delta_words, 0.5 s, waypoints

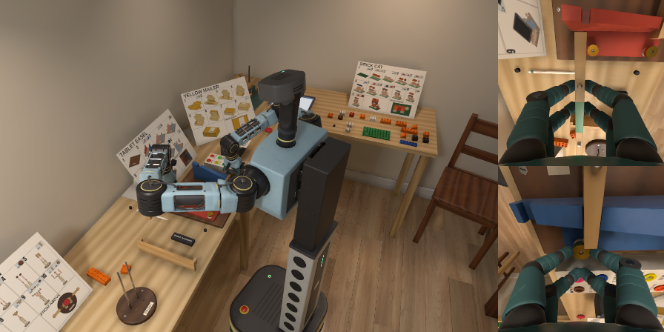R -53 1160 1357, 10 97 24, -93 0 37, 19, tips 18 -17 130, 19 18 131, -19 4 130, -19 -5 130. L -330 1050 1086, -3 100 2, 94 4 -34, 5, tips 19 9 130, 19 -12 131, -19 -12 130, -19 9 130. Base. Camera 1212, 1 64 77, 100 -1 0

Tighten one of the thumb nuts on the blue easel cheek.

R right 6 near 3 cw 24 close 15t500529485i500457470m500463468r500537469 L right 0 close 5t500474484i499541468m499539470r500461468 B500500500
